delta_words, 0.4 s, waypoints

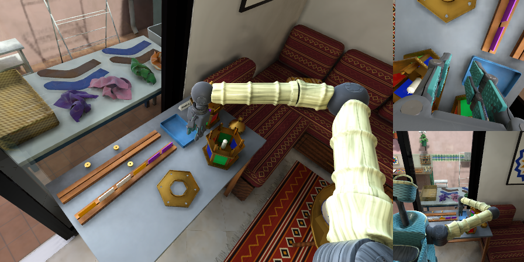R 94 752 606, 0 100 -1, -74 1 68, 36. Base. Camera 948, 10 77 63, 99 -13 0

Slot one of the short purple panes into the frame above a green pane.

R left 113 down 87 away 13 ccw 1 close 4 B500500500
